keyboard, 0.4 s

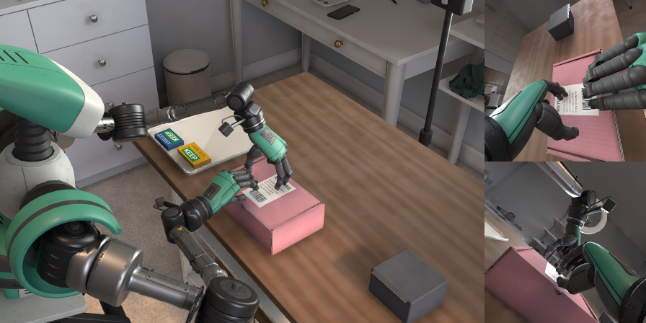R -24 933 1114, 64 59 49, 37 -80 48, 20, tips 15 29 125, 21 65 126, 4 65 125, -12 65 121, -28 67 109. L 27 940 1174, -16 98 8, -87 -18 45, 70, tips 15 -4 124, 24 -89 126, 6 -89 125, -10 -40 66, -21 -39 60. Base. Camera 1042, -2 60 80, 100 3 0

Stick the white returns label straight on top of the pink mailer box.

R> a14 r4 s10 L> z2
